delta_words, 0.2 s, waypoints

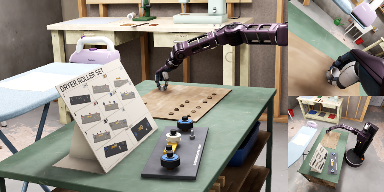R 62 583 2230, 0 100 0, -80 0 60, 15, tips 12 24 105, 21 51 106, 5 52 105, -8 34 54, -18 33 49. Base. Camera 609, -1 27 96, 100 5 0

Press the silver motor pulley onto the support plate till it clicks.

R up 15 near 4 ccw 1 close 15t502513497i498491497m500494498r500500498l501500498 B500500500
